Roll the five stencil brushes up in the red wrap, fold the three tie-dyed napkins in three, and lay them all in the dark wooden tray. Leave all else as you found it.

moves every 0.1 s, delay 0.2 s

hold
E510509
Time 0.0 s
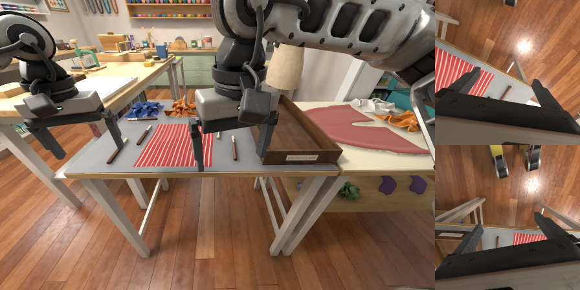C537 R505553302500600500405500470110e576509311 L425561318500600500405500469110e389520258 E483537

E533529
E557551
E567560
E555549
hold
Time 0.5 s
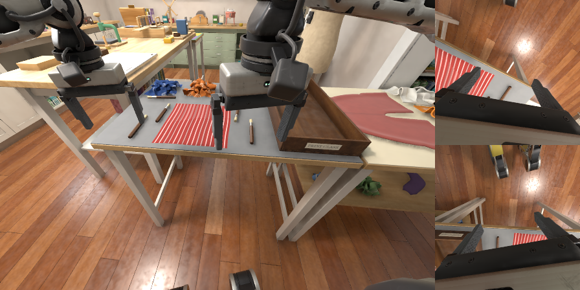C547 R520549301500600500401500488110e591505296 L444557332500600500401500488110e397516279 E494547

hold
hold
hold
hold
hold
hold
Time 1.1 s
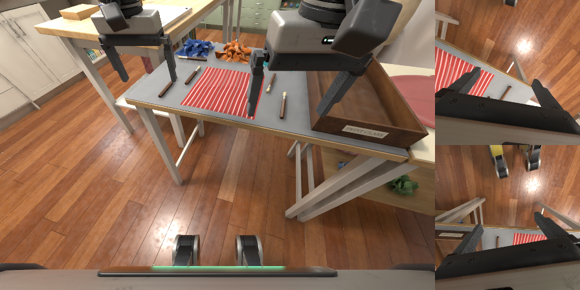C553 R528547299500600500400500500110e598503286 L456555339500600500400500499110e403513292 E500553

B500500506
B500500520
L499500500 B500500538
R499500500 B500500551
B500500558
R499500500 L499500499 B500500557
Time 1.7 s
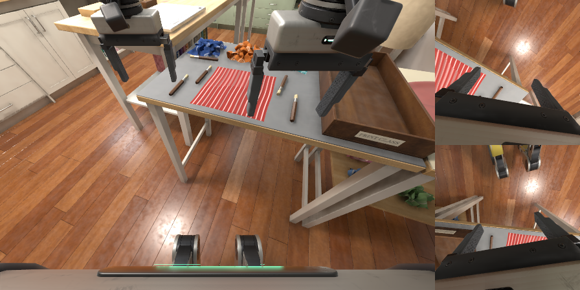C553 R528547299500600500400500500110e598503286 L456555339500600500400500499110e403513292 E500553

B500500548
L500500500 B500500533
R501500500 L502500501 B500500514
R502500500 B506500502
B516500498
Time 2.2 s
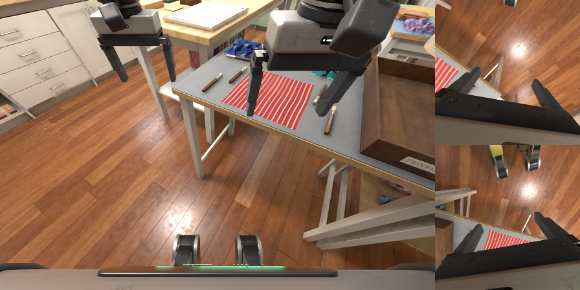C553 R528547299500600500400500500110e598503286 L456555339500600500400500499110e403514292 E500553

B529500499
L500501501 B540500500
B549500501
B556500501
B561500501
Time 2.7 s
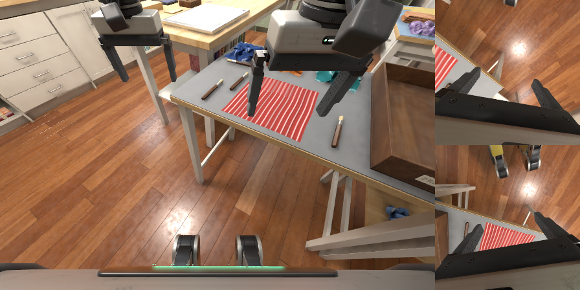C553 R528547299500600500400500500110e598503286 L456555339500600500400500499110e403514292 E500553

B562500500
B561500500
B558500500
B552500500
B544500500
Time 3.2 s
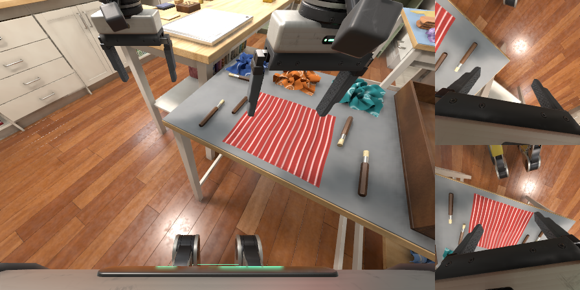C553 R528547299500600500400500500110e598503286 L456555339500600500400500499110e403513292 E500553

B534500500
B523500500
B511500500
B502500496
B499500485
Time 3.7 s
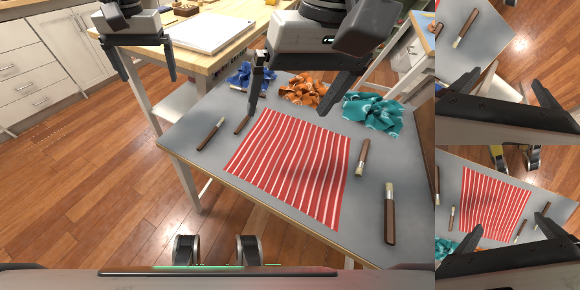C553 R528547299500600500400500500110e598503286 L456555338500600500400500499110e403513291 E500553

B499500470
L501500501 B500500456
R501500500 B501500445
L501500500 B501500437
B501500432
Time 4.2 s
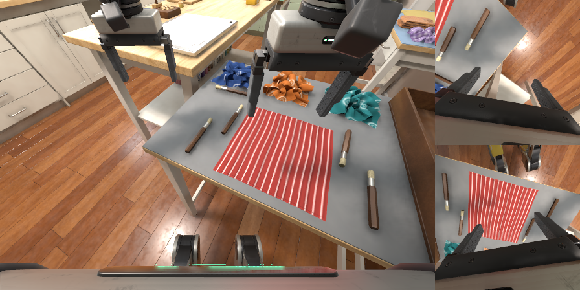C553 R528547299500600500400500500110e598503286 L457555339500600500400500499110e403513292 E500553

L501500500 B500500429
B500500429
B500500433
B500500439
B500500448
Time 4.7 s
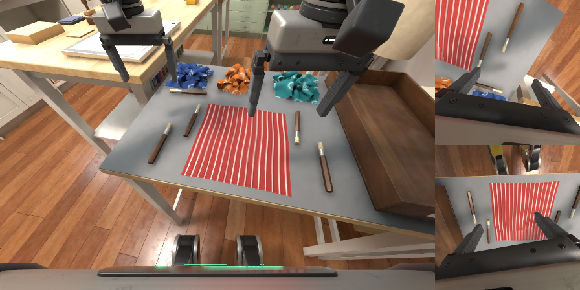C553 R528547299500600500400500500110e598503286 L457555339500600500400500499110e404513292 E500553

B500500459
L499500500 B500500472
B500500486
R499500500 L498500500
hold
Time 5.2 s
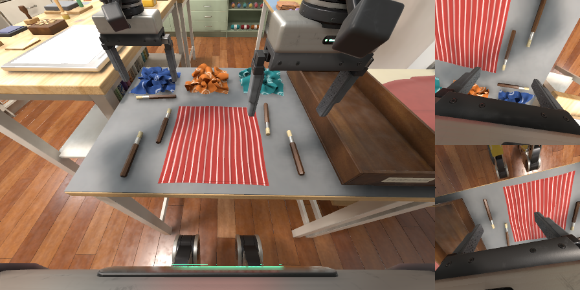C553 R528547299500600500400500500110e598503286 L457555339500600500400500499110e403513292 E500553

hold
hold
R504507501500500500490 L497505493500500500490
R509514502500501500480 L494511485500500500480
R512519503 L491515480
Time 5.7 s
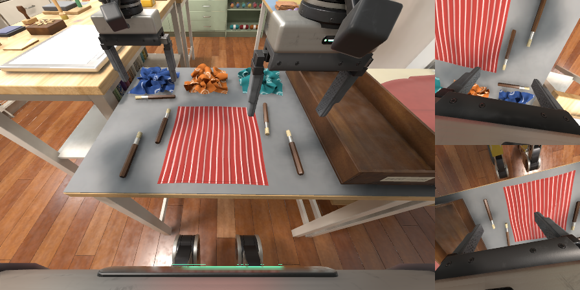C553 R529548299500600500400500500100e599504286 L456556337500600500400500500101e402514291 E500553

R514522504500501500490 L490517476500500500490
R516525504 L489519473
R517527504500501500490 L488521471499501500490
R517528504 L487522471
R517528505500501500490 L488522471500500500490
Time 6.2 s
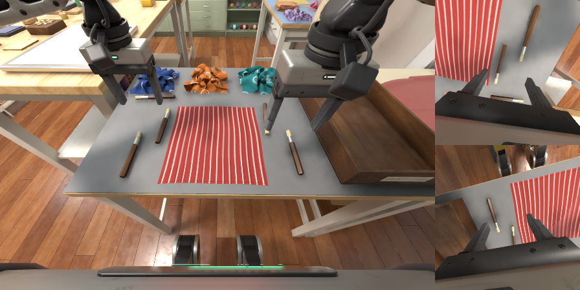C553 R537561302500600500400500502070e606513283 L450566324500600500400500500070e391519283 E500553

R517527505e513512489 L488521471
R517526504500501500490 L488520472500500500490
R515523504 L489518474
R513521503500501499490 L491516478499501500490
R511517503 L493513482
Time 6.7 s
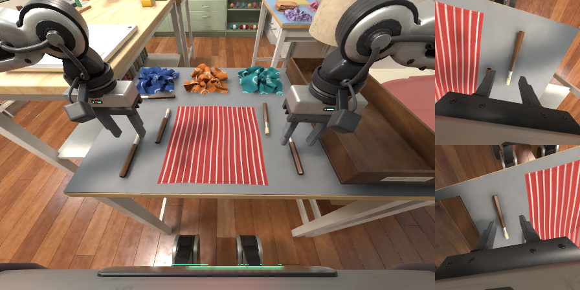C553 R546576304499600499400499503050e613520277 L444577308500600501400500500050e381525272 E500553

R508512502501501500500 L495510487500500500500
R504507501 L497506493
R501502500
hold
L500499500
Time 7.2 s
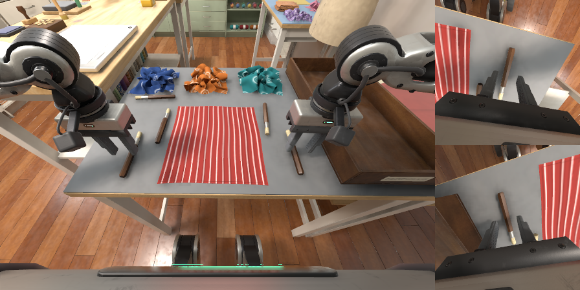C553 R549582305500600500400500505040e615523275 L441582302500600500400500501040e378527267 E500553

hold
hold
R500507501500500500495 L501507501500500500495
R500514501499500500490 L501515502500499500490e501501502
R500516500 L501516502
R500513500500499500500 L501512502
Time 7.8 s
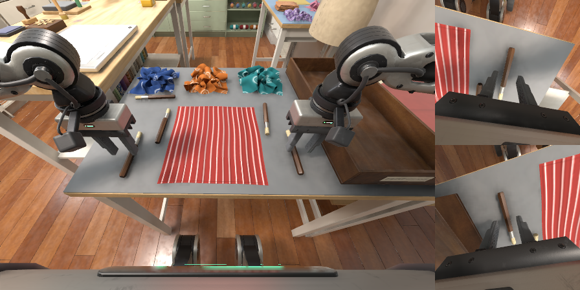C553 R549584305500600500400500505030e615524275 L442584302500600500400500501030e378527268 E500553

R500508500 L501507501
L500503501
hold
R500499500500500500485 L500500500500500500485
hold
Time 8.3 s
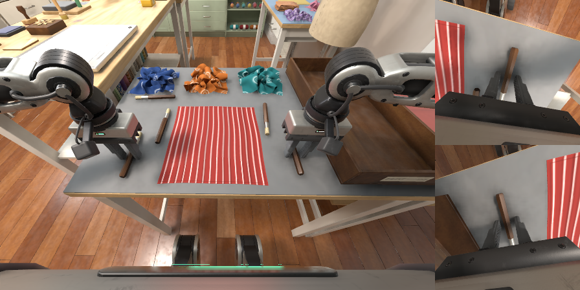C553 R549588305500600500400500504030e615526275 L442588303500600500400500500030e379528268 E500553

hold
hold
R500500500500500500492 L500500500500500500492
R500500500500500500492 L500500500500500500492
R500500500500500500493 L500500500500500500493
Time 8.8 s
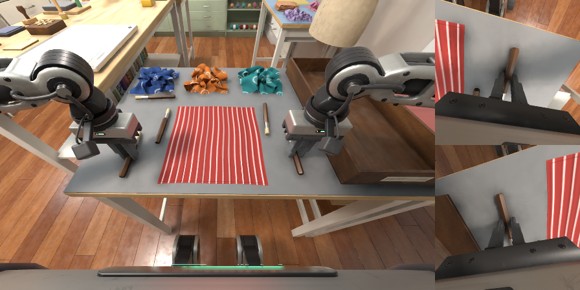C553 R549588305500600500400500504014e615526275 L442588303500600500400500500015e379528268 E500553

R500500500500500500493 L500500500500500500493
R500500500500500500493 L500500500500500500493
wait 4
R500497500500501500500 L502496500500498500500
R501494500500502500500 L503491500500497500500
R501491500500503500500 L504488501500497500500
R501490499500503500500 L505487501499496500500
R501489499500503500500 L505487501499495500500
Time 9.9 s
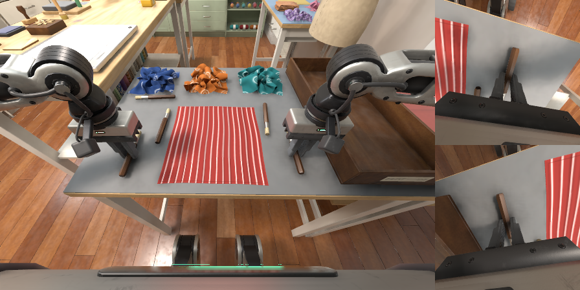C553 R550586305500600500400500506014e615525275 L443586303500600500400500497014e379527269 E500553

R501489500500504500500 L506489501500495500500
R501489500500504500500 L507492501500494500500
R501490500500504500500 L509495501500493500500
R501491500500504500500 L511496501500491500500
R501492500500505500500 L514497501500489500500
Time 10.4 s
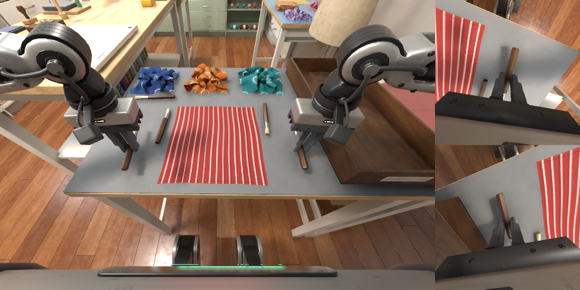C553 R550580305500600500401500513014e616523274 L446580304500600499401500486014e382525273 E500553

R501493500500505500500 L517497502500486499500
R501495500500505500500e501494498 L519497502501485499500
R502495500500506500500 L521497502500484500500
R502495500500507500500 L523497502500483500500
R502496500500508500500 L524498502500482500500e519494518
